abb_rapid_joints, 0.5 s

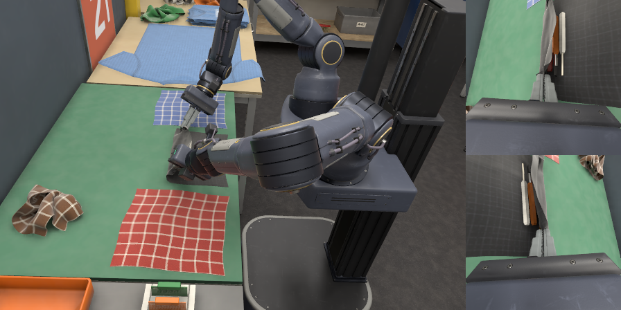R joints -17 55 -38 120 -69 -55 -32, 470 -113 783, 44 61 -65, 83 0 56, 2. L joints 44 59 41 120 -159 10 26, 471 86 782, 44 -62 -65, -83 0 -56, 2. Torso joints 473. Base. Camera 384 875 1443, -6 -79 -61, -100 2 7
T_ROB_R: MoveAbsJ [-17.2,55.5,-37.9,119.7,-69.0,-54.9,-31.9], vmax, fine, tool0;
T_ROB_R: g_MoveTo 1.8;
T_ROB_L: MoveAbsJ [43.9,59.5,41.0,119.9,-158.6,9.6,25.8], vmax, fine, tool0;
T_ROB_L: g_MoveTo 1.9;
Set_torso [473.3];
Set_base [0.0,0.0,0.0];

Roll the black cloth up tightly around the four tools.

T_ROB_R: MoveAbsJ [-15.9,57.1,-37.3,121.2,-64.7,-58.0,-38.4], vmax, fine, tool0;
T_ROB_R: g_MoveTo 0.0;
T_ROB_L: MoveAbsJ [47.7,63.2,43.8,121.7,-159.6,14.2,20.6], vmax, fine, tool0;
Set_base [-0.1,0.0,0.0];
